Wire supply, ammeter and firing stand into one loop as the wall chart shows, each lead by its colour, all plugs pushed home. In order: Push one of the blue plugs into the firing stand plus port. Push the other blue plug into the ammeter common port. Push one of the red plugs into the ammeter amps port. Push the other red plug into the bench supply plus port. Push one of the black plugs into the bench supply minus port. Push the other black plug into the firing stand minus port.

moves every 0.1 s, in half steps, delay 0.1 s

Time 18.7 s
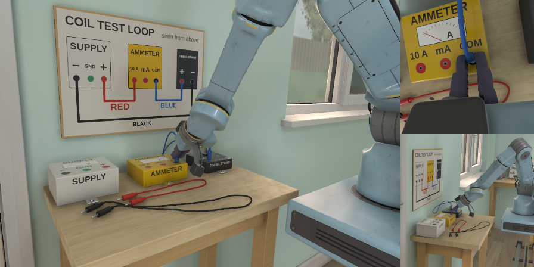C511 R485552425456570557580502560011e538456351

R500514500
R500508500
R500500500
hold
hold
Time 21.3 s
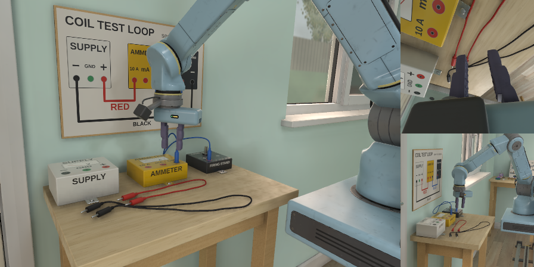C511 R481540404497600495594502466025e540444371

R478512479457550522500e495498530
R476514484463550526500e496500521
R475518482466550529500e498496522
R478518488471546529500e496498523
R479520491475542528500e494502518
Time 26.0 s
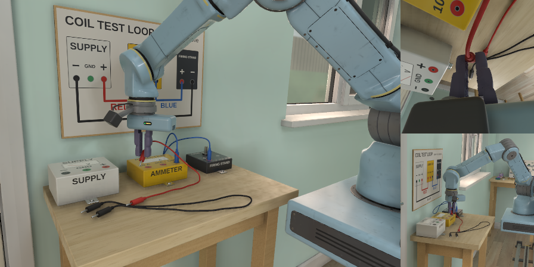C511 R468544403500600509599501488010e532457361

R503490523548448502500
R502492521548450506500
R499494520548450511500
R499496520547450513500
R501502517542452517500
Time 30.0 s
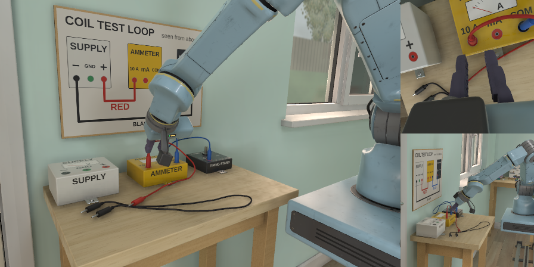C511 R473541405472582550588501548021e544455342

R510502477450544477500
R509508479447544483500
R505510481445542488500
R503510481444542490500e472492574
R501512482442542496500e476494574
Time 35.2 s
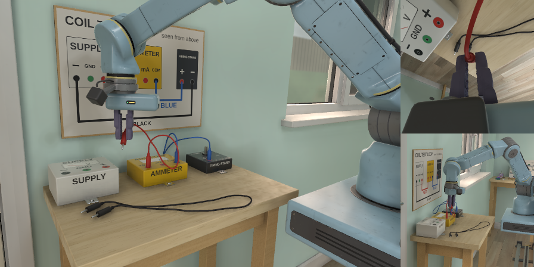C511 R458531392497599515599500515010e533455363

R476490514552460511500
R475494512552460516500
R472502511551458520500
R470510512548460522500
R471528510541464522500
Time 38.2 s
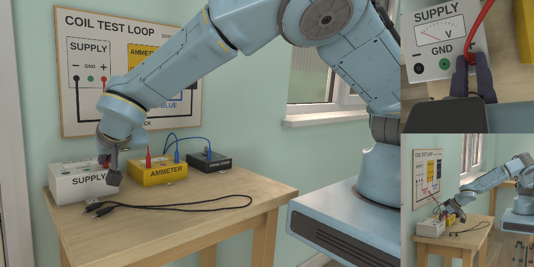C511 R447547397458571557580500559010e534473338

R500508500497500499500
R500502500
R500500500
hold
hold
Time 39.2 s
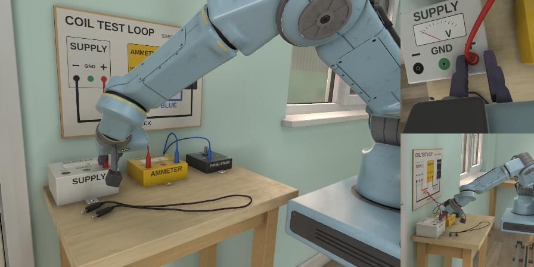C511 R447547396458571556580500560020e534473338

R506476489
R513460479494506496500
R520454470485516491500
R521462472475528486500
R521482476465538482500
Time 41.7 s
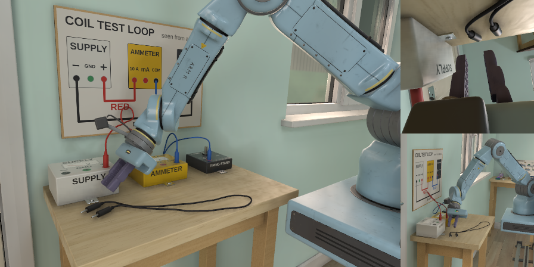C511 R453556382446571455564500423020e528456387

hold
R491510489500498500500
R480518478
R478526477
R482526482
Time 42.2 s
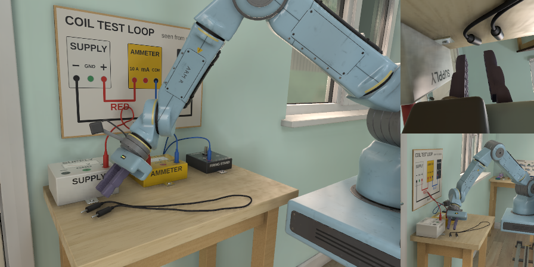C511 R449560378446571454565500424020e525460385

R486524486
R490522491
R494512496
R497506499
hold
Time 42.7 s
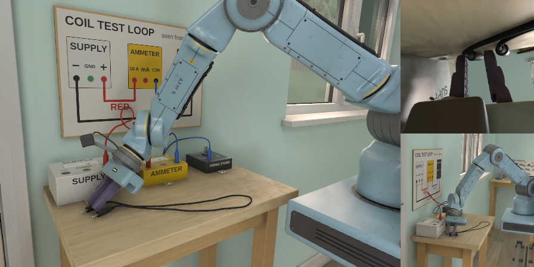C511 R447564377446571454565500424020e523464384

hold
R500500500500500500480
hold
hold
hold
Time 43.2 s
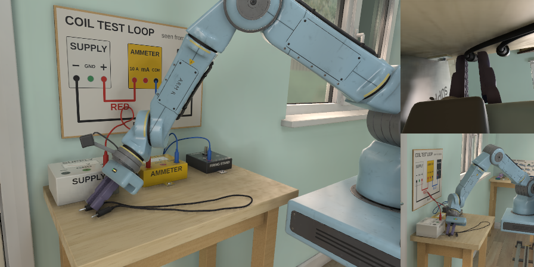C511 R447564376446571454565500424011e523464384

hold
hold
R500500500
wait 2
R500480500
R497460499502498499500
R496442500508488493500e519474477
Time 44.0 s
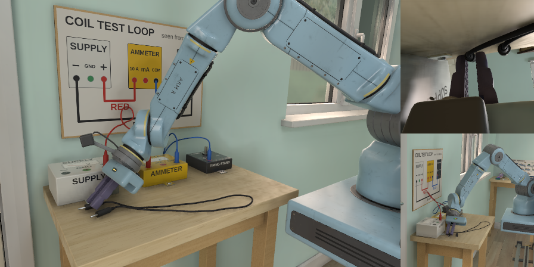C511 R447561376446571454565500424010e524461384

R492436501514480486500e517484456
R491442499521472478500e509502442
R490454502529466475500e497522439
R491464504535462475500e488534449
R492466506540456475500e486536467
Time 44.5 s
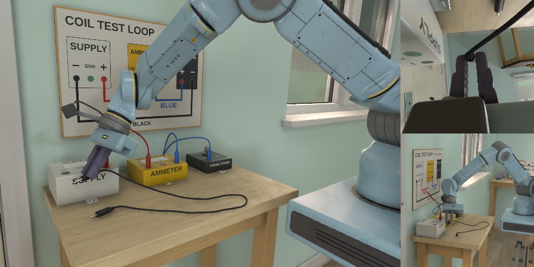C511 R445546377470586459581500442010e525463370

R490470506545454477500
R489476509546454481500
R488478507548454485500
R487480510549454488500
R485484511550454495500
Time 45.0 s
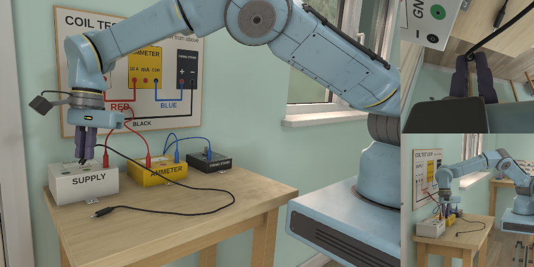C511 R442539379498600493598501481010e521473366

R482486509549454499500
R480486510551454503500
R480488508550454506500
R477490507548454511500
R475494508547454515500
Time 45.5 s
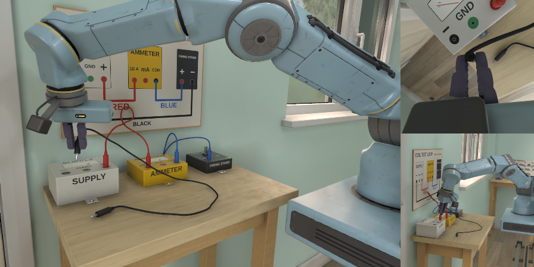C511 R437535382490592537597501525010e523477354

R476502505545454520500
R476512504541456522500
R479522502532466519500
R486530502515482511500
R494528500504494505500
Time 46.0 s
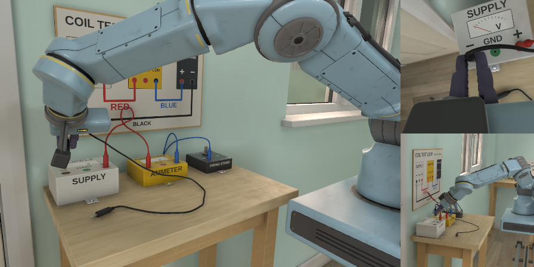C511 R431537384458571557581500559010e529480340

R498520501
hold
R500502500500500500500
hold
hold
hold
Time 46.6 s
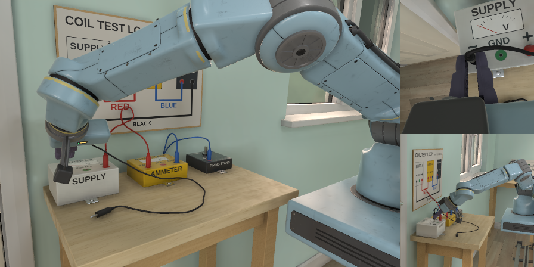C511 R430541384457570557580501560010e529481340

R503506501
R503514501
R502514499
R499512498
R499512498
R500512500
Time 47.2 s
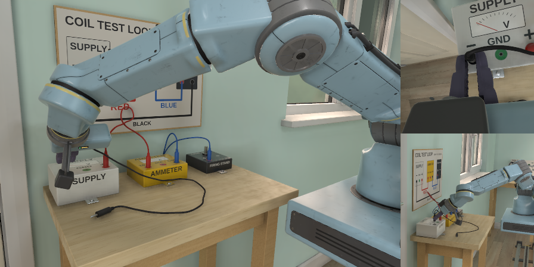C511 R431544384457570557580501560010e528483339

R501514502
R500520500
R500524500
R500522500
R500522500
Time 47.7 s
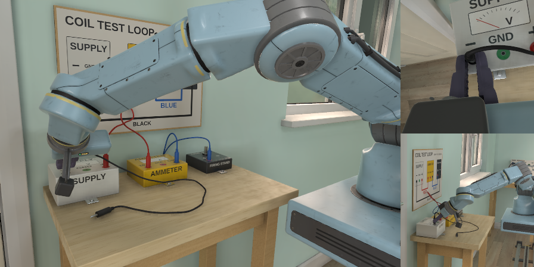C511 R431546384456569558580501560010e528485338

hold
R500506500
R500500500
hold
R500498500
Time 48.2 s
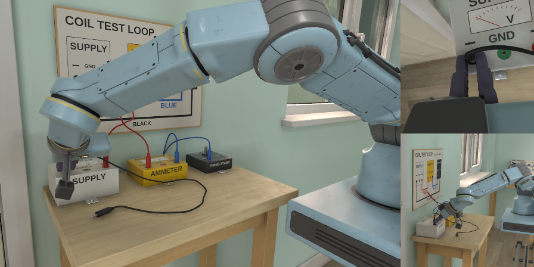C511 R431547384457569557580501560010e528485339

hold
hold
hold
R500498500500500500510
R500498500500500500509
hold
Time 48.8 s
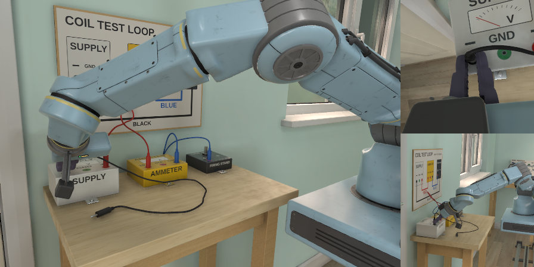C511 R431547384457570557580501560019e528485339

hold
R502498499
R508482493
R515464485499502498500
R533450480489510494500e519460494
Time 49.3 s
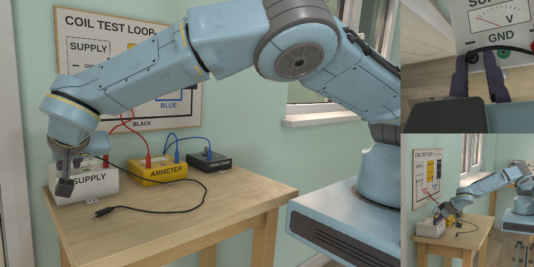C511 R432543382457570557581501559020e530482338

R546452479477522486500e517450510
R549466487463534478500
R545486494453542476500
R540500497448544478500
R537504496446544483500
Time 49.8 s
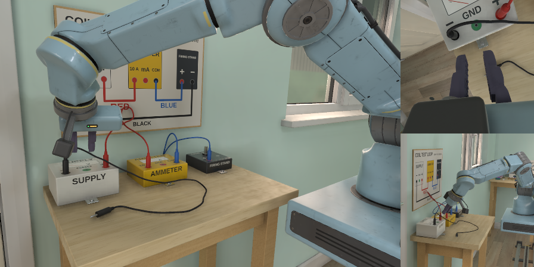C511 R444536378486592537595502531020e529470348

R533510497443544487500
R532512498442546491500
R527514498442544496500
R525516498442544500500
R522520500442544506500
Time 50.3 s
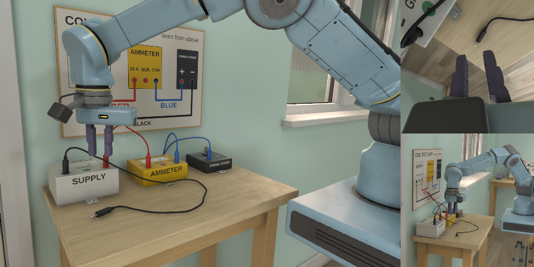C511 R452538378498600492600501493020e528462364

R522522500444546512500e509466548
R520524502446546516500e510468546
R517530504447544519500e508474551
R514540507453540523500e500486552
R514548507460536523500e491502547
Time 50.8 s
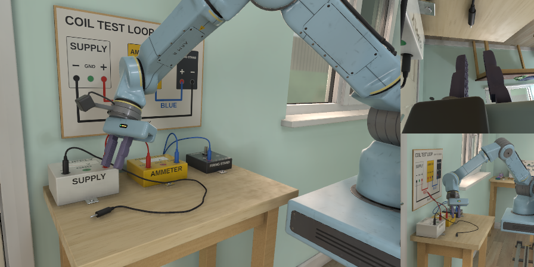C511 R457547378469580448586500449020e530454377

R510546504476524514500
R503542503490510506500
R500526500
R501512502
R502504499
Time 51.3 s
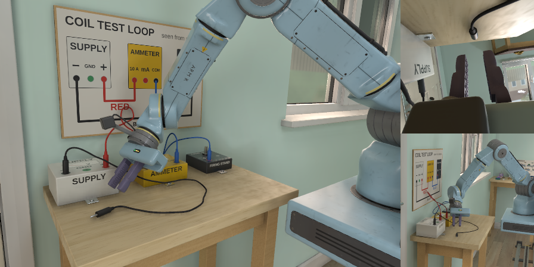C511 R458555378458571443580500440020e527458381

hold
hold
hold
R492510486
R486520476500502500500
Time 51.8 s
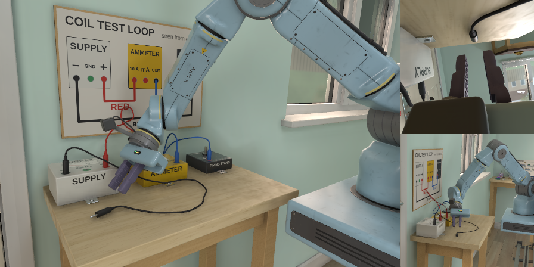C511 R458556377458571443580500441020e526459381

R482528473
R485528480
R489526485
R494520490
R495512493
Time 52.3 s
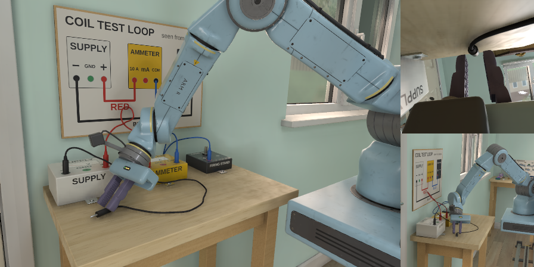C511 R455563372458571444580500440020e523464378

R498506496
hold
hold
R500500500500500500480
hold
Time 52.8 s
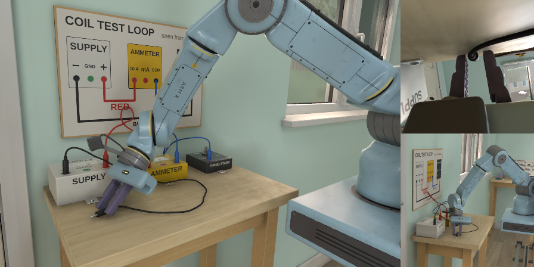C511 R454564371457571443580500440019e523465378

hold
hold
hold
hold
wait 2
R502478504
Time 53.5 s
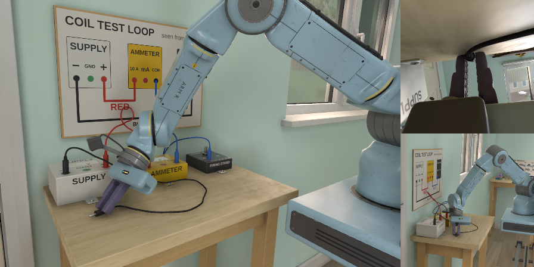C511 R454564371457571443580500440010e523465378

R506454508
R519430520505494496500
R534418536511488491500e543440500
R550420553523478486500e545442494
R563430565533468480500e544448497
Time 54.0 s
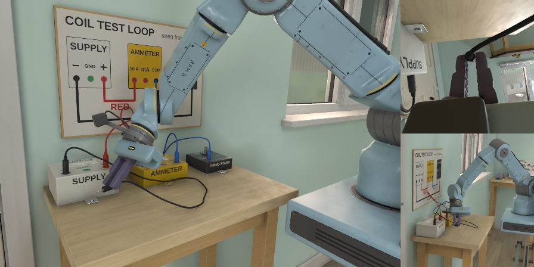C511 R460548377464576445584500445010e532452378

R571442579541462479500e540456497
R577452587549456478500
R578464589554454480500
R575472588557454485500
R575478588557456492500
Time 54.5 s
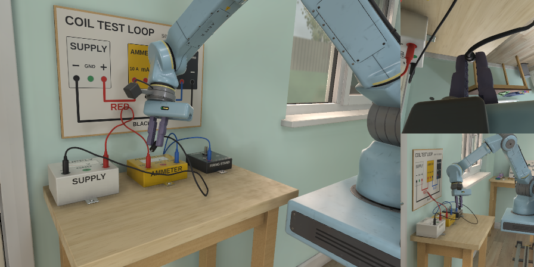C511 R482534402496598480599501485010e543441376

R573482589559454495500
R569488590558454500500
R568492591558454504500
R562498583551458509500
R554504575546462512500
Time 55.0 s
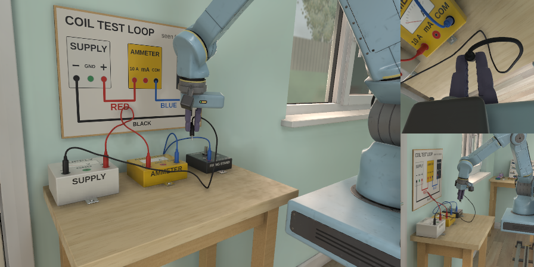C511 R499531423494596526597500523010e555433370

R550508570542466513500
R545512562537470515500
R542516554532472515500
R541522552529476514500
R539536549525480514500
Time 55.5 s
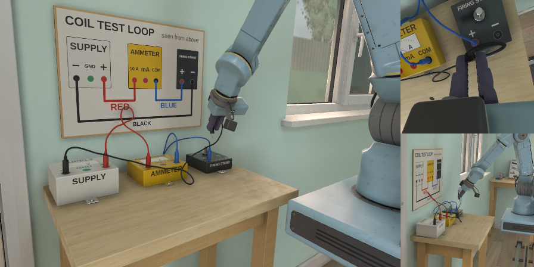C511 R511534440470581551586499551010e556431373

R539550547520482511500
R529552534512488508500
R515546515
R506530504
R503516503
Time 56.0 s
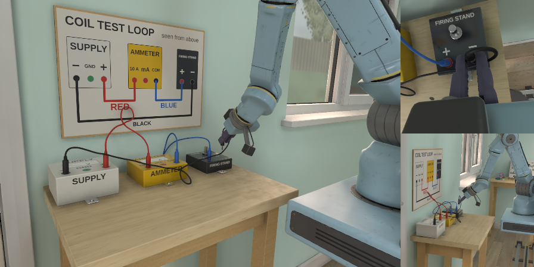C511 R518546449459571556580499560010e544439382

hold
R500502500
hold
hold
R499506498
R497512499
